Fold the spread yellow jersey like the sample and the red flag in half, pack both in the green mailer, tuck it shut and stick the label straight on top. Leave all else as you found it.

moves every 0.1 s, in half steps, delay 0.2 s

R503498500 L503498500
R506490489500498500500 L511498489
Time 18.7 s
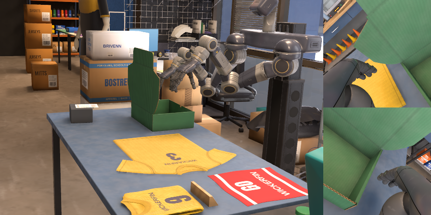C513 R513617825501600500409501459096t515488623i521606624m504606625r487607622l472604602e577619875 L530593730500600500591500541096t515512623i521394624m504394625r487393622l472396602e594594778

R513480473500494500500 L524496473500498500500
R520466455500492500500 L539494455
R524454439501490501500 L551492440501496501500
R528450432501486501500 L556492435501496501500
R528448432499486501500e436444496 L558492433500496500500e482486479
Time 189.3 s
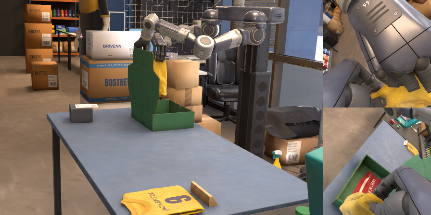C513 R503573826500600500541500409003t514539624i520557626m504557625r487552622l472551609e508551916 L481573816501600500541500409002t515467625i521450626m502452626r487453621l473451609e556549765

R489524526e511518517 L489524526
R487530524e511518514 L489530523
R489534520e511518514 L492534520
R493536513 L493536513
R499534504 L497536506
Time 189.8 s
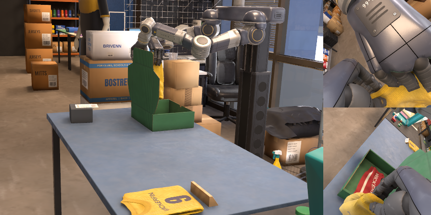C513 R498581834500600500541500409003t514539624i520557626m504557625r487552622l472551609e512555923 L476581823500600499541499409002t515467625i521450626m502452626r487453621l473451609e553550773

R501536499 L501536496
R504538493 L506536491
R507538487 L507536487
R510536484 L508534483
R510528482 L510530479
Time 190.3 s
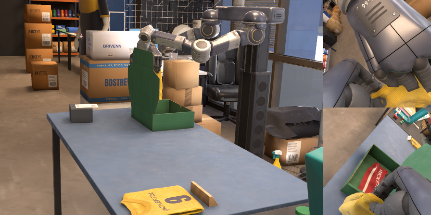C513 R498591833500600500541500409003t514539624i520557626m504557625r487552622l472551609e514560923 L475591823500600500541500409002t515467625i521450626m502452626r487453621l473451609e554554773

R513522479e497504489 L511522477
R514518474 L514516474
R517512472 L517514472
R520512466 L520512466
R520512463 L520510463
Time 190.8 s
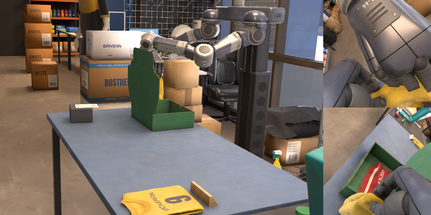C513 R500598827500600500541500409003t514539624i520557626m504557625r487552622l472551609e514563920 L478598817500600500541500409002t515467625i521450626m502452626r487453621l473451609e558559770

R520510463 L521510462e517506474
R521510462 L521510462
R520512463 L520512463
R518512465 L518514465
R518514467 L517512466
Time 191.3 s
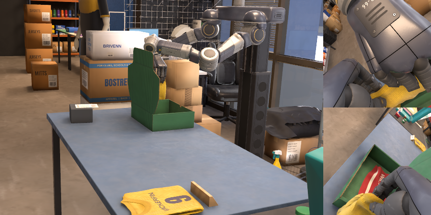C513 R505602817500600500541500409003t514539624i520557626m504557625r487552622l472551609e512565913 L483602807500600500541500409002t515467625i521450626m502452626r487453621l473451609e563563763

R517516469e494500475 L517514469
R517516469 L517516469
R517514469 L515516467
R518516470 L517516469
R518516470 L518516467
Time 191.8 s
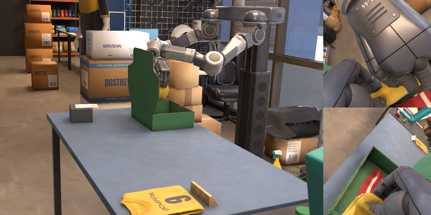C513 R510607807500600500541500409003t514539624i520557626m504557625r487552622l472551609e511566904 L487607797500600500541500409002t515467625i521450626m502452626r487453621l473451609e569568758

R517516469 L517516469
R515518470 L517516469
R517518472 L515516470
R517516472e498500473 L514516472
R513514476 L513514476
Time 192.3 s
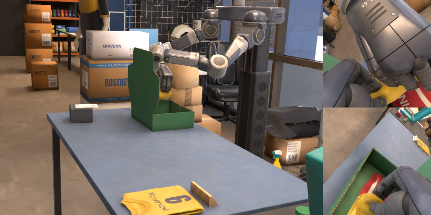C513 R514612798500600500541500409003t514539624i520557626m504557625r487552622l472551609e511568897 L491612788500600500541500409002t515467625i521450626m502452626r487453621l473451609e574571755

R511512483 L511512480
R510510487 L510508487
R507506490 L507506490
hold
hold
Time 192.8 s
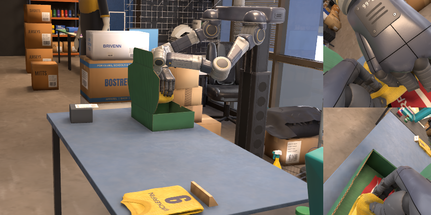C513 R516615793500600500541500409003t514539624i520557626m504557625r487552622l472551609e511568893 L493615783500600500541500409002t515467625i521450626m502452626r487453621l473451609e577573753

hold
hold
hold
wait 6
R504502499 L504500499
R506504494 L507504493e500494494
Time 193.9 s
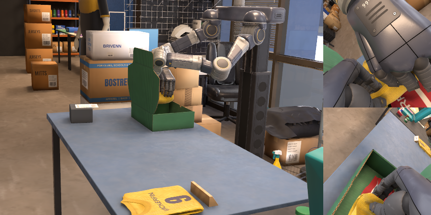C513 R516615793500600500541500409003t514539624i520557626m504557625r487552622l472551609e511569892 L493615783500600500541500409002t515467625i521450626m502452626r487453621l473451609e577573753

R508506489 L507506487
R510508484 L508508483
R513512482 L511512480
R513514479 L514514477
R514514477 L514514477
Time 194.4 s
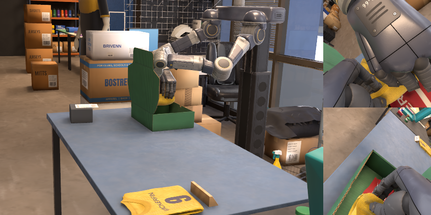C513 R517617790500600500541500409003t514539624i520557626m504557625r487552622l472551609e512569890 L495617780500600500541500409002t515467625i521450626m502452626r487453621l473451609e578573752

R514514477 L511514477
R513514479 L511514477
R513514479 L513514479
R513516479 L513514479
R513516479e504500476 L513516479
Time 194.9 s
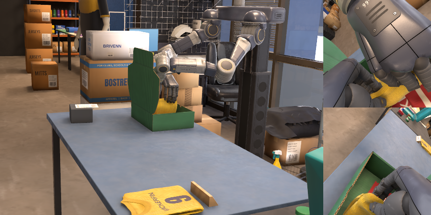C513 R520621783500600500541500409003t514539624i520557626m504557625r487552622l472551609e513570884 L498621773500600500541500409002t515467625i521450626m502452626r487453621l473451609e581574751

R513514479e504498476 L513516479
R511514480e506500475 L513516479
R511516480e507502476 L513514479
R513518482 L511516477
R514516480 L510516479
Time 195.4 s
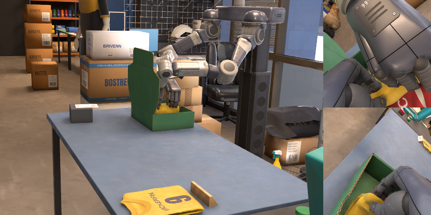C513 R523626777500600500541500409003t514539624i520557626m504557625r487552622l472551609e515570877 L501626767500600500541500409002t515467625i521450626m502452626r487453621l473451609e584576750

R511516480 L511516480
R510518482 L511518480
R513518482 L510518482
R511518483 L511518483
R510520484 L511518483
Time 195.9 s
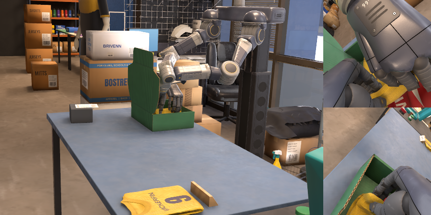C513 R526631771500600500541500409003t514539624i520557626m504557625r487552622l472551609e517572871 L503632760500600500541500409002t515467625i521450626m502452626r487453621l473451609e586577749

R511518486 L510518484
R510514487 L507514487
R506510491 L506510491
R504508496 L504506496
hold
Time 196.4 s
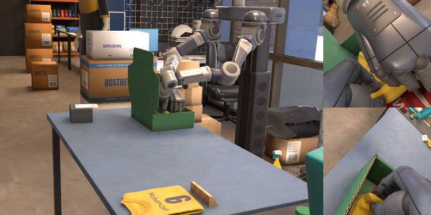C513 R528637766500600500541500409003t514539624i520557626m504557625r487552622l472551609e521573865 L506637755500600500541500409002t515467625i521449626m502452626r487453621l473451609e586578749

hold
L501498501
R503498503501500499500
hold
hold
hold
